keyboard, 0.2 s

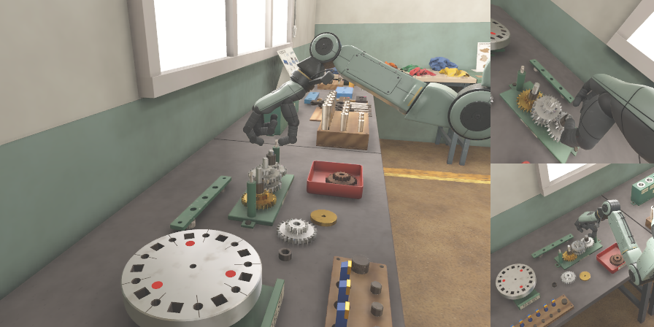R 61 280 826, -3 100 -9, -100 -3 3, 18, tips 22 30 129, 23 83 131, 8 52 86, -13 51 74. Base. Camera 395, 0 37 93, 100 1 0

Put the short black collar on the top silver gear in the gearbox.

> d1 r21 s25 x1 middle 0 1 1 ring 0 -2 3
